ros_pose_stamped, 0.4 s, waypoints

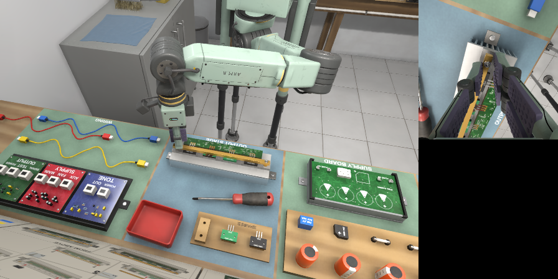R 691 -71 77, 0 0 -100, -90 -43 0, 15. Camera 1102 182 622, -61 -24 -75, -36 93 -1
pose: {position: {x: 0.6913, y: -0.0705, z: 0.0774}, orientation: {x: 0.847, y: -0.532, z: 0.000, w: 0.002}}
gripper: {position: 0.0146}

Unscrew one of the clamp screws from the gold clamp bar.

pose: {position: {x: 0.6976, y: -0.0705, z: 0.0772}, orientation: {x: 0.494, y: -0.870, z: -0.001, w: 0.001}}
